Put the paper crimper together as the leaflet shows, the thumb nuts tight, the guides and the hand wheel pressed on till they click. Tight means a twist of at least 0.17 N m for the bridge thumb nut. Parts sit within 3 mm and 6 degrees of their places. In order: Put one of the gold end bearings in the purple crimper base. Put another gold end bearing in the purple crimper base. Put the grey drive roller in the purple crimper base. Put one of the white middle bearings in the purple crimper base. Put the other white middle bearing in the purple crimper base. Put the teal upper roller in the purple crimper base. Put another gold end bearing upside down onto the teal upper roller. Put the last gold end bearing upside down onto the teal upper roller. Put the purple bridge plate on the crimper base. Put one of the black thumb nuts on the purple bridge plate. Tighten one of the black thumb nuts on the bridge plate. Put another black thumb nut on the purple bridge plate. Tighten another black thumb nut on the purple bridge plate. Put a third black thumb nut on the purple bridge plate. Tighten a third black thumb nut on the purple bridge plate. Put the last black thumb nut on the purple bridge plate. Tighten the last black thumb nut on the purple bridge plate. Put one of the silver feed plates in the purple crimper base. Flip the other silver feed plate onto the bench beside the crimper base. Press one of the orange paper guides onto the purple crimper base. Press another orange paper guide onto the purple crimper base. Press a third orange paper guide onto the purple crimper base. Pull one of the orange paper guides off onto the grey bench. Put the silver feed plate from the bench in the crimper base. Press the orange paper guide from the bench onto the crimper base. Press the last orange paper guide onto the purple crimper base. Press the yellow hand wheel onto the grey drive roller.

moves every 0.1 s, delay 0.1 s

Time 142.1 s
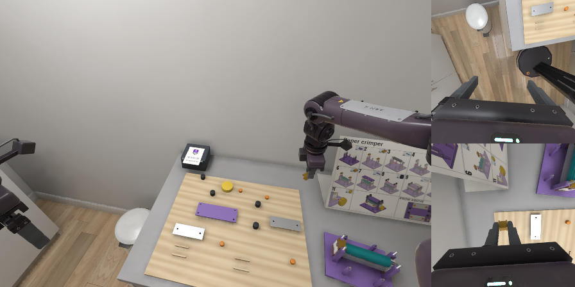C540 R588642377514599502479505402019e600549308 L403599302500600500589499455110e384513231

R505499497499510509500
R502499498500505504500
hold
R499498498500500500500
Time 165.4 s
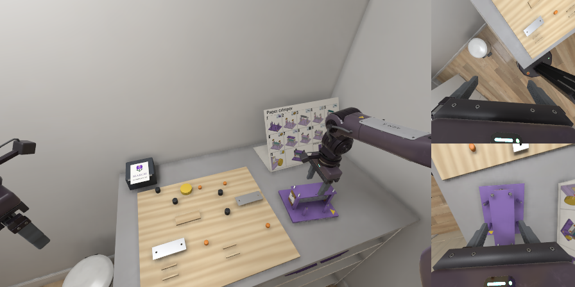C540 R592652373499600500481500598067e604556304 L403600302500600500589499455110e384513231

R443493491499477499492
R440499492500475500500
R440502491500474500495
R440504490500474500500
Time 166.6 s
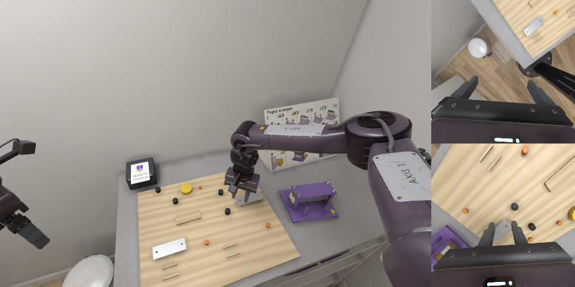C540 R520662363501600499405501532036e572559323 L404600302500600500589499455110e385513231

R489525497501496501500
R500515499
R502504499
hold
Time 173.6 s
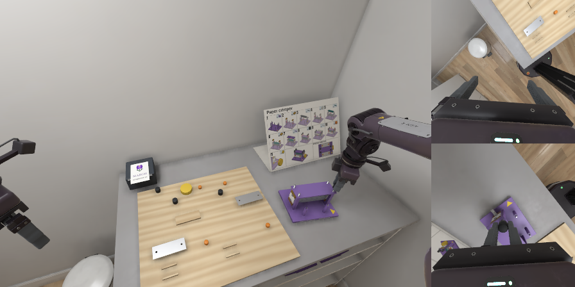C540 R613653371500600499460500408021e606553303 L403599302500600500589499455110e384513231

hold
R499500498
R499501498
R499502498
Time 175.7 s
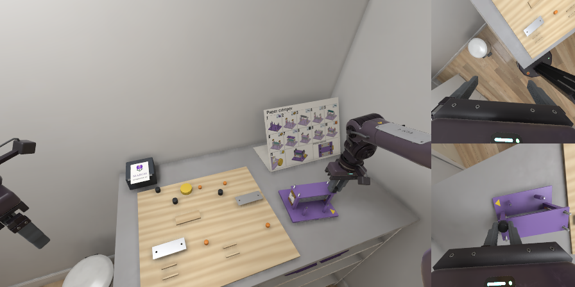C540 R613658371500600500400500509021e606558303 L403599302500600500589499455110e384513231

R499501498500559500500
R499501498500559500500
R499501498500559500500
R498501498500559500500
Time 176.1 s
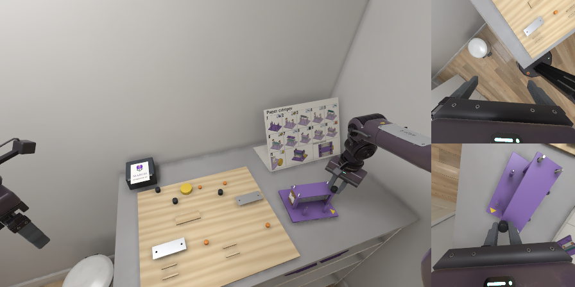C540 R613658371500600500444500583021e606561302 L403599302500600500589499455110e384513231

R498501498500559500500
R498501498500559500500
R498501498500559500500e497503503
R498501498500559500500
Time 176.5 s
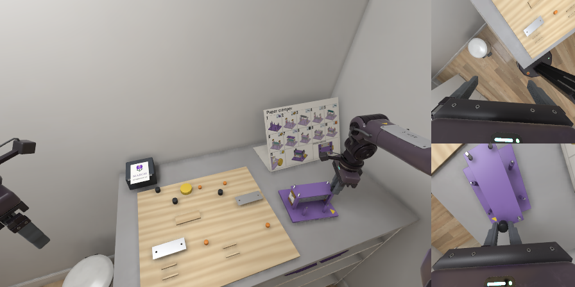C540 R613658371500600500529500596021e606563302 L403599302500600500589500455110e384513231

R498501498500559500500
R498501498500559500500
R498501498500560500500
R499501498500559500500
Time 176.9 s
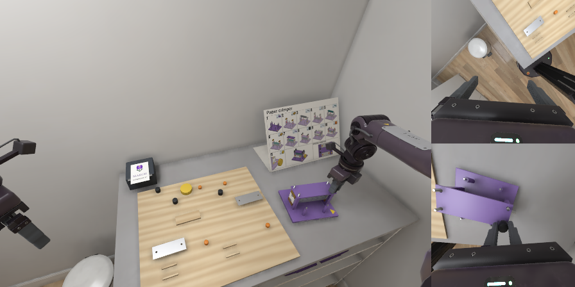C540 R613658371500600500593500538021e606565301 L403600302500600500589499455110e384513231

R499501498500559500500
R499501498500559500500
R499501498500559500500e497503503
R499501499500555500500
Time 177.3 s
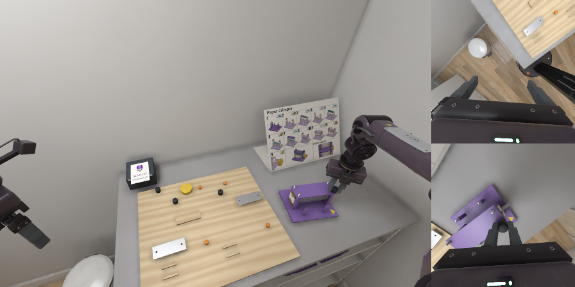C540 R613658371500600500587500452021e606567301 L403600302500600500589499455110e384513231

R499501498500534500500
R499501498500512500500
R499501498500503500500
hold
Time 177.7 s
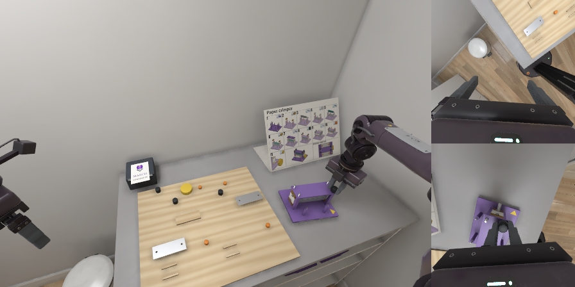C540 R613658371500600500552500414021e606567301 L403600302500600500589499455110e384513231

hold
R499501498500500500510
R499501498500500500507
hold
hold
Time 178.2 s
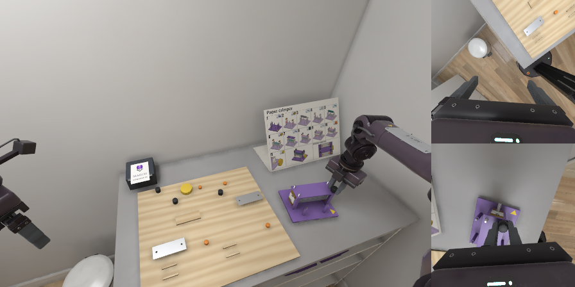C540 R613658371500600500551500414023e606567301 L403600302500600500589499455110e384513231

R499498499500496500500
R499497498500475500500
R499497498500453500500
R500497498501444500500
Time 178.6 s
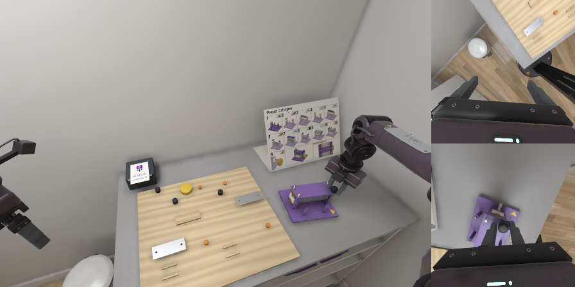C540 R612658371500600500564500423028e606567300 L403599302500600500589499455110e384513231

R499498498501442500500
R500499499500441500500
R499499499500441500500
R499499498500442500500e497494505
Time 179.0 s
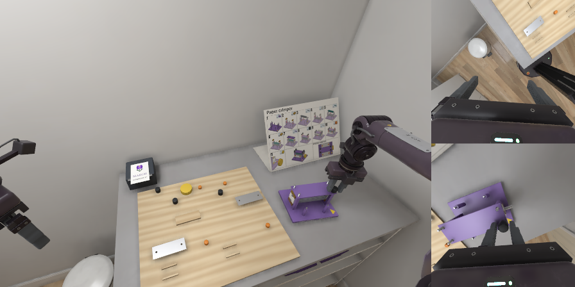C540 R613658371500600500600500500028e606566301 L403599302500600500589500455110e384513231

R499499498500442500500
R499498499501441500500
R500498498501441500500
R500499498500442499500
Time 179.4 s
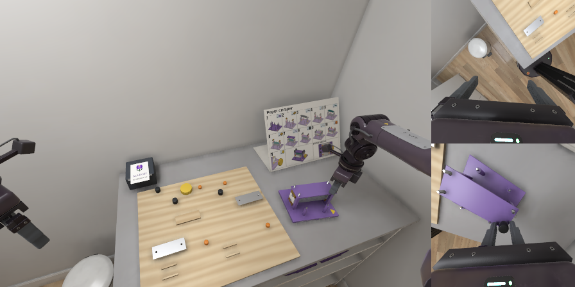C540 R612658371499600500563500578028e606563301 L403599302500600500589499455110e384513231

R499499498500442499500
R499499499500442500500
R499499499500442500500
R499499498500442500500e496494504
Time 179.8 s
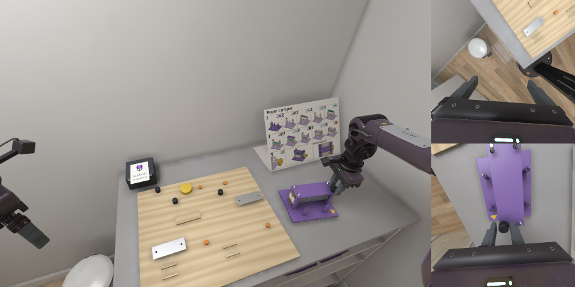C540 R613658371500600499479500598028e606562302 L403599302500600500589499455110e384513231

R499498498500442500500
R499498499501441500500
R499499498501441500500
R500499498500442500500
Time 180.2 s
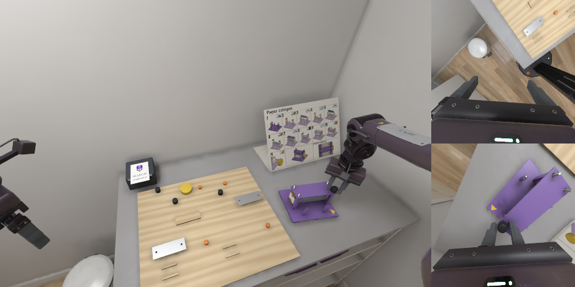C540 R612658371500600500411500545028e606560302 L403599302500600500589499455110e384513231

R500499499500442500500
R499499498500442500500
R499498498500446500484e496492505
R499498498500466500500
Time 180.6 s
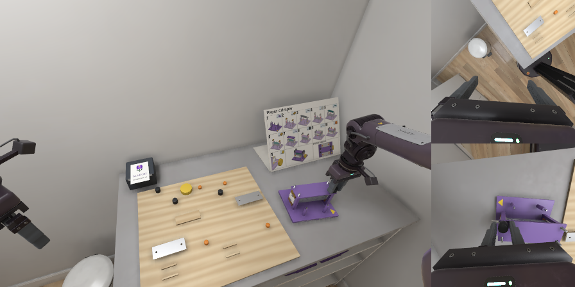C540 R613658371500600500408500460028e606558303 L403599302500600500589499455110e384513231

R499498499500488500500
hold
hold
hold
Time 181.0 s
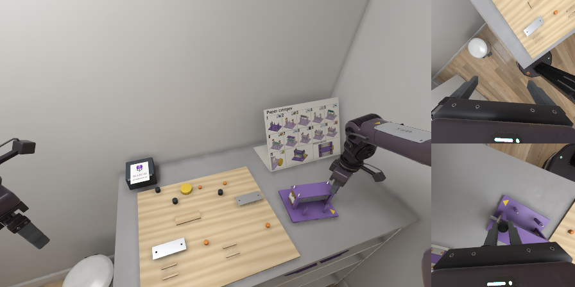C540 R613658371500600500425500434021e605556303 L403599302500600500589499455110e384513231

R499499498500504500500
R499499498500525500500
R499499498500547500500
R499499498500556500500
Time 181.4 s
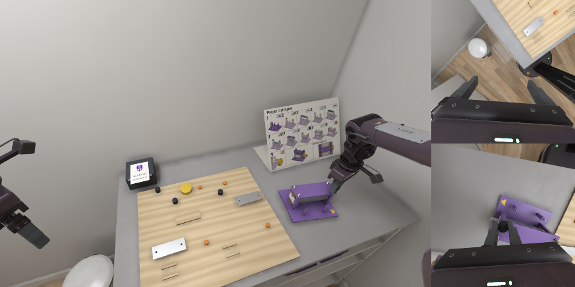C540 R613658371500600500410500456021e605557303 L403599302500600500589499455110e384513231

R499499498500558500500
R499499498500559500500
R499499498500559500500
R499499498500558500500
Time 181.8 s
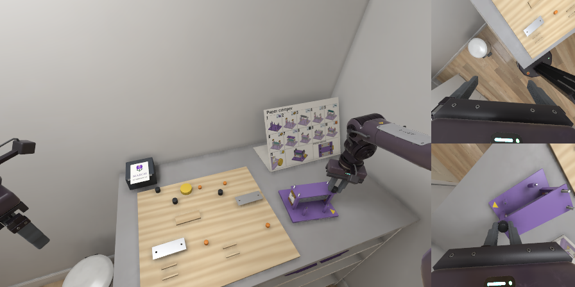C540 R613658371500600500409500542021e606559302 L403599302500600500589499455110e384513231

R499499498500558500500
R498499498500558500500
R498499498500558500500
R498499498500559500500e497501502
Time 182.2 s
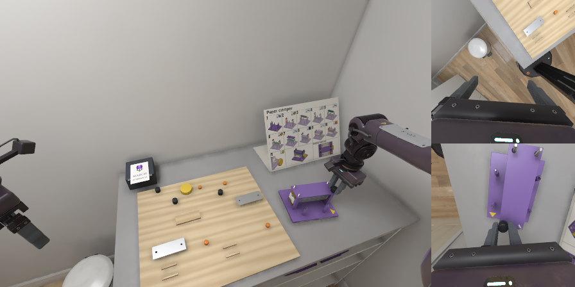C540 R613658371500600500475500597021e606562302 L403599302500600500589499455110e384513231

R498499498500559500500
R498499498500558500500
R498499498500558500500
R499499498500558500500
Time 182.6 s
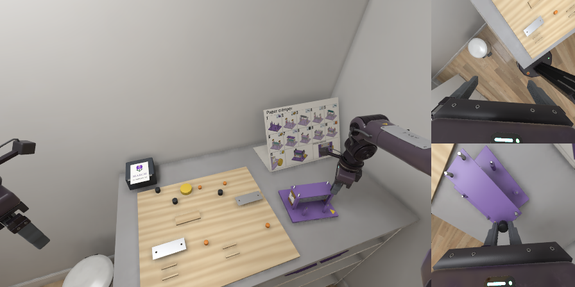C540 R613658371500600500559500580021e606563301 L403600302500600500589499455110e384513231

R499499498500558500500
R499499498500559500500
R499499498500559500500
R499499499500558500500
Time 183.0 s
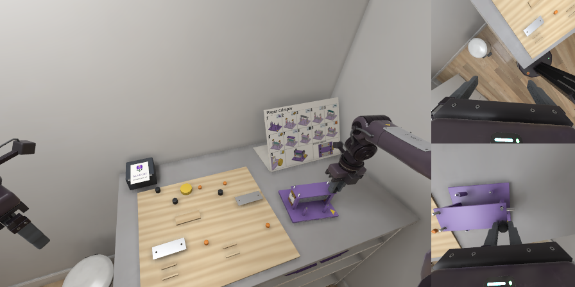C540 R613658371500600500600500504021e606565301 L403600302500600500589499455110e384513231

R499499499500558500500
R499499498500559500500
R499499498500555500500e497503504
R499499498500534500500
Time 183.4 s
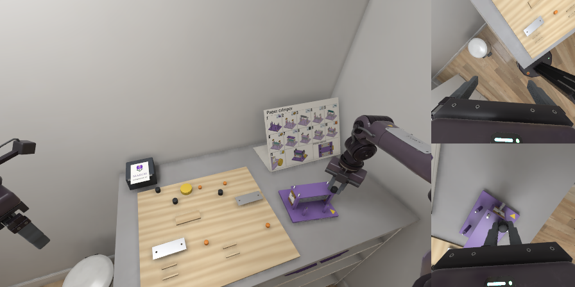C540 R613658371500600500567500426021e606568300 L403600302500600500589499455110e384513231

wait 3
R499499498500500500510
R499499498500500500507
hold
hold
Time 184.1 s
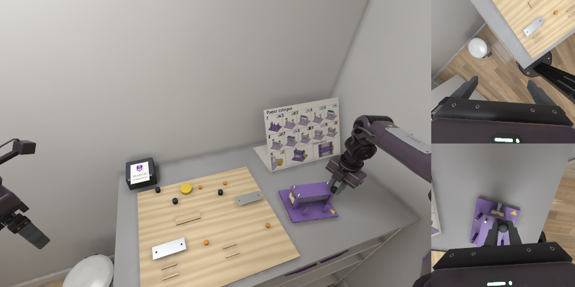C540 R613658371500600500551500414021e606568300 L403600302500600500589499455110e384513231

hold
hold
R499499498500487500500
R499499498500463500500
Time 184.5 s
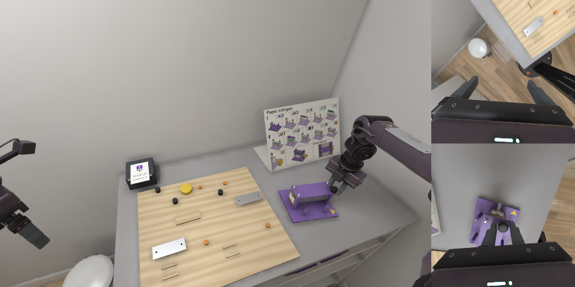C540 R613658371500600500551500414028e606568300 L403600302500600500589499455110e384513231

R499499499500447500500
R499498499500442500500
R499498499501442500500
R500498498501442500500e499494504
